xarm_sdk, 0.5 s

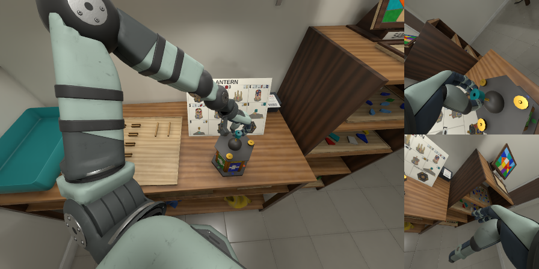R 404 -252 422, 1 0 -100, 100 0 1, 81, tips 13 -10 103, 18 89 104, 3 90 105, -11 90 102. L 479 115 237, 0 0 -100, -73 68 0, 19, tips 13 -24 104, 20 -55 105, 5 -55 105, -8 -36 47. Base. Head 33 53. Camera 116 40 684, 51 33 -80, 55 -84 0
right.set_servo_cartesian([404.0, -252.4, 421.8, 179.6, 0.0, 90.0])
right.set_gripper_position(850)
right.move_thumb(12.5, -10.3, 103.3)
right.move_index(17.8, 89.0, 104.3)
right.move_middle(3.3, 89.6, 105.3)
right.move_ring(-10.6, 89.9, 102.2)
left.set_servo_cartesian([479.0, 115.4, 237.2, -179.7, 0.0, -133.1])
left.set_gripper_position(195)
left.move_thumb(12.9, -23.6, 104.3)
left.move_index(19.8, -54.9, 105.5)
left.move_middle(4.8, -54.5, 104.7)
left.move_ring(-8.2, -35.7, 46.8)
base.move(0.0, 0.0, 0.0)
head.move(33.1, 52.7)

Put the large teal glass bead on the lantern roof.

right.set_servo_cartesian([404.1, -252.4, 421.8, 179.6, 0.1, 90.0])
left.set_servo_cartesian([482.3, 117.1, 235.9, -179.4, -1.3, -133.1])
left.set_gripper_position(37)
left.move_thumb(14.4, -34.7, 101.2)
left.move_index(18.9, -48.8, 104.0)
left.move_middle(4.8, -50.1, 103.3)
left.move_ring(-8.2, -35.7, 46.7)
base.move(0.0, 0.1, 0.0)
